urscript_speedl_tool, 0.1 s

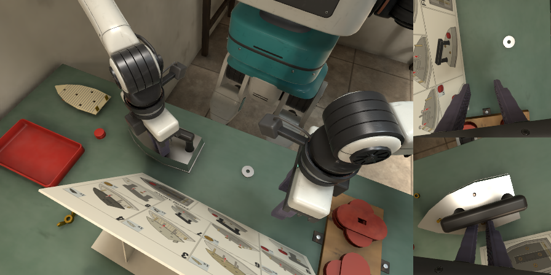R -90 526 288, 3 100 3, 65 0 -76, 15. L 167 466 142, -1 100 0, 40 0 92, 46. Base. Camera 580, 3 86 52, 100 -4 0

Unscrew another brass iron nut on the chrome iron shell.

speedl(in_tool([0.000, 0.000, 0.000, 0.00, 0.00, 0.00]), a=5) # right
rq_move(240) # right
speedl(in_tool([0.000, 0.000, 0.000, 0.00, 0.00, 0.00]), a=5) # left
rq_move(164) # left
set_base([0.000, 0.000, 0.00])
